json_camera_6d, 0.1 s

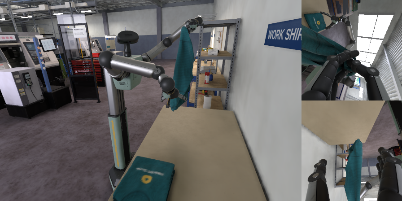R 146 -14 1022, 26 29 92, -95 -7 30, 126, tips 0 -75 145, 23 74 147, 0 74 147, -23 74 147. L 281 -567 1254, -58 54 -61, -19 -82 -54, 0, tips 0 -4 139, 23 8 140, 0 -18 149, -23 3 143. Base. Camera 822, -3 -93 -36
{"right": {"position": [0.146, -0.014, 1.022], "rotation": [-0.155, 0.954, -0.259, -0.952, -0.074, 0.296], "gripper": 0.126, "thumb": [0.000, -0.075, 0.145], "index": [0.023, 0.074, 0.147], "middle": [0.000, 0.074, 0.147], "ring": [-0.023, 0.074, 0.147]}, "left": {"position": [0.281, -0.567, 1.254], "rotation": [0.795, 0.195, -0.574, -0.190, -0.819, -0.541], "gripper": 0.000, "thumb": [0.000, -0.004, 0.139], "index": [0.023, 0.008, 0.140], "middle": [0.000, -0.018, 0.149], "ring": [-0.023, 0.003, 0.143]}, "base": [0.000, 0.000, 0.000]}

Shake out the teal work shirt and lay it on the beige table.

{"right": {"position": [0.146, -0.014, 1.022], "rotation": [-0.155, 0.953, -0.259, -0.952, -0.074, 0.296], "gripper": 0.126, "thumb": [0.000, -0.075, 0.145], "index": [0.023, 0.074, 0.147], "middle": [0.000, 0.074, 0.147], "ring": [-0.023, 0.074, 0.147]}, "left": {"position": [0.277, -0.567, 1.255], "rotation": [0.785, 0.201, -0.586, -0.193, -0.820, -0.539], "gripper": 0.000, "thumb": [0.000, -0.019, 0.128], "index": [0.023, 0.007, 0.140], "middle": [0.000, 0.011, 0.137], "ring": [-0.023, 0.010, 0.139]}, "base": [0.000, 0.000, 0.000]}
